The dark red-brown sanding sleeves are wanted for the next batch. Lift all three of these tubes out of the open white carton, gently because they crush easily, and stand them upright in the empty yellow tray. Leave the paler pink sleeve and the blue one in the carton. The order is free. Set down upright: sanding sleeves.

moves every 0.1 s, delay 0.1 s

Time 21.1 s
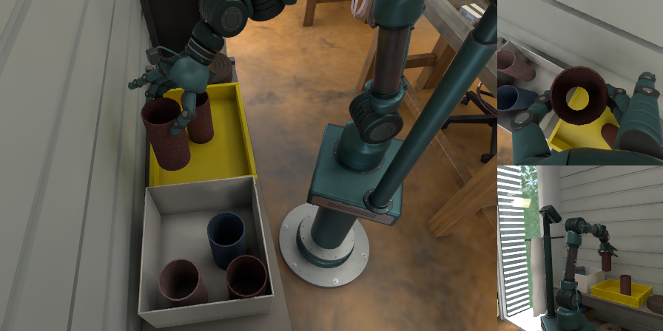C555 R454634384443574465442494581078t500449644i535593637m512544646r488546647l465593637

R496549532501502500500
R497553523500502500500
R498555516
R499556509
R500552505501501500500
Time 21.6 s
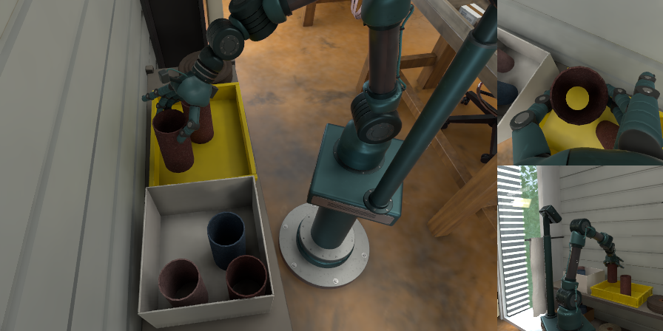C555 R453659395442574466444494582078t500449644i535593637m512544646r488546647l465593637

R500541501
R500529500
R500518500
R500512500
R500506500
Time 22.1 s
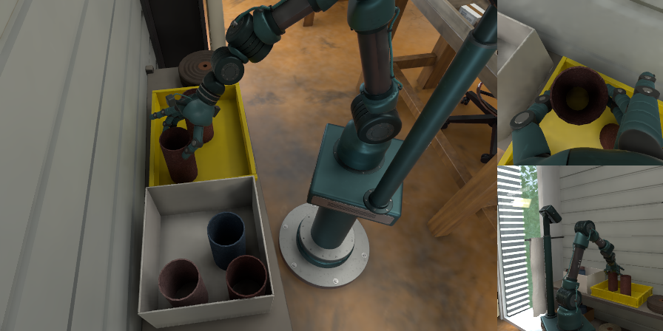C555 R453673396442574467444493583078t500449644i535593637m512544646r488546647l465593637

hold
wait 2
Rt500503501i500501500m500498501r500497501l500501500
Rt500496502i500496502m500505502r500502501l500496502
Rt500486503i500488507m500518502r500515502l500488507
Rt500480501i500488507m500522501r500525500l500488507
